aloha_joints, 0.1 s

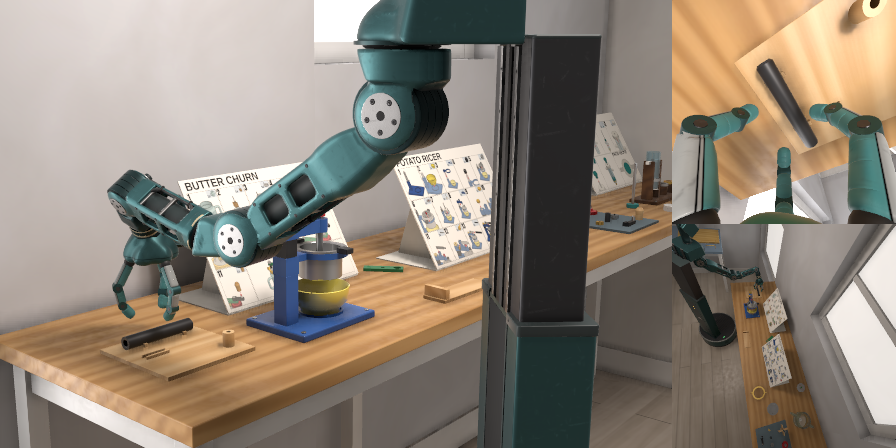R joints 36 47 60 -37 -89 -118, 496 -382 67, 0 0 -100, 23 97 0, 68, tips 0 -43 152, 37 21 152, -36 21 152. Torso joints 688. Base. Camera 215 1206 567, -4 -98 -21, -100 4 0
[0.626, 0.820, 1.043, -0.639, -1.558, -2.055, 0.46, 0.000, -0.043, 0.152, 0.037, 0.021, 0.152, -0.036, 0.021, 0.152, 0.688, 0.000, 0.000, 0.000]

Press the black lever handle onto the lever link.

[0.625, 0.814, 1.018, -0.639, -1.533, -2.035, 0.47, 0.000, -0.043, 0.152, 0.037, 0.022, 0.152, -0.037, 0.021, 0.152, 0.688, 0.000, 0.000, 0.000]
